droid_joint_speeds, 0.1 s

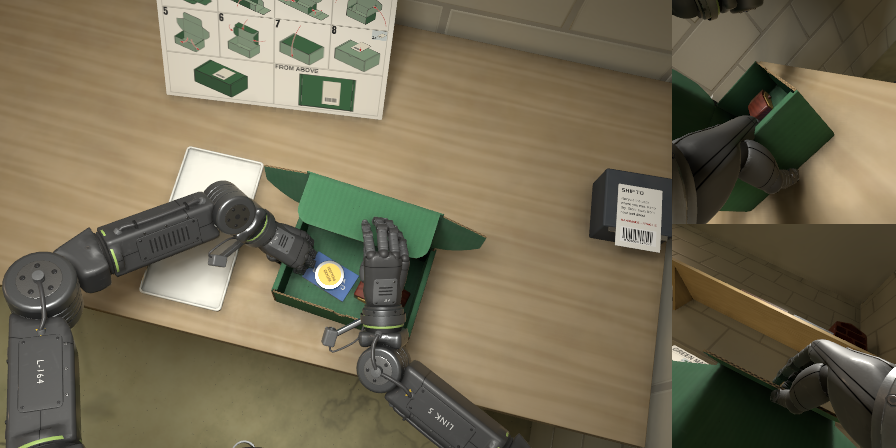R joints 62 28 -86 104 -53 -54 118, 587 43 1051, 82 49 -30, 32 3 95, 3, tips 12 30 104, 18 44 105, 2 48 107, -11 48 104, -23 46 93. L joints 73 44 -93 79 116 -52 -67, 535 161 837, 2 -1 -100, -6 100 -1, 14, tips 13 -26 104, 17 -52 106, 3 -53 105, -10 -53 102, -24 -54 92. Torso joints 711. Base. Camera 270 -46 2043, 29 13 -95, 42 -91 0

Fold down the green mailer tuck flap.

[-0.03, -0.09, 0.00, 0.01, 0.02, -0.07, -0.10, 0.96, -0.001, -0.010, 0.003, -0.003, 0.012, 0.002, -0.001, 0.013, -0.001, -0.003, 0.018, 0.000, -0.002, 0.016, 0.007, 0.00, 0.00, 0.00, 0.01, 0.00, 0.00, 0.01, 0.82, 0.000, 0.000, 0.000, 0.000, 0.000, 0.000, 0.000, 0.000, 0.000, 0.000, 0.000, 0.000, 0.000, 0.000, 0.000, 0.000, 0.000, 0.000, 0.00]
